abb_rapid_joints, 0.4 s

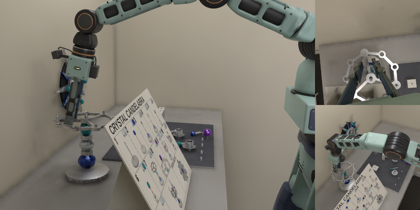R joints -18 62 -21 52 22 57 -9, 746 120 988, 21 3 -98, 16 -99 0, 33. Torso joints 444. Base. Camera 337 1082 1268, 15 -96 -23, -99 -16 2
MoveAbsJ [-18.4,62.3,-21.1,51.8,22.1,56.8,-9.2], vmax, fine, tool0;
g_MoveTo 33.5;
Set_torso [444.4];
Set_base [0.0,0.0,0.0];

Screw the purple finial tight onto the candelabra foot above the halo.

MoveAbsJ [-18.8,56.6,-21.4,55.0,20.7,59.3,-10.4], vmax, fine, tool0;
g_MoveTo 33.3;
Set_base [0.1,0.0,0.0];
